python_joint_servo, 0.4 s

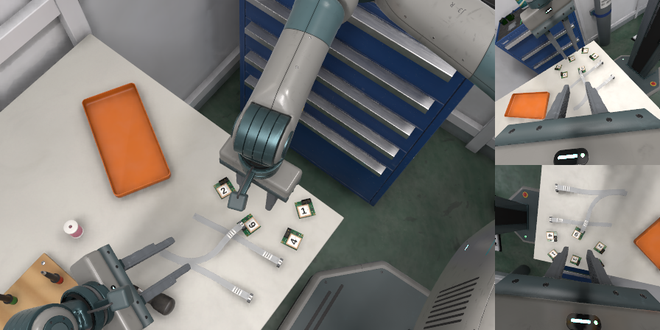R joints 90 18 -94 119 -92 87 9, 456 -4 108, 0 -1 -100, 100 4 0, 46. L joints 78 63 -82 115 -59 60 -77, 500 184 161, -11 -71 -69, -91 36 -22, 40. Torso joints 740. Camera 309 252 962, 21 -32 -92, -82 -57 1
right.servo_j([1.564, 0.312, -1.642, 2.084, -1.613, 1.515, 0.164])
right.gripper.move(0.046)
left.servo_j([1.354, 1.104, -1.438, 2.001, -1.026, 1.054, -1.338])
left.gripper.move(0.040)
torso.move(0.740)

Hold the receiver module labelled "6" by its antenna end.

right.servo_j([1.461, 0.249, -1.703, 2.046, -1.744, 1.483, 0.554])
left.servo_j([1.182, 1.099, -1.433, 1.955, -0.827, 0.900, -1.299])
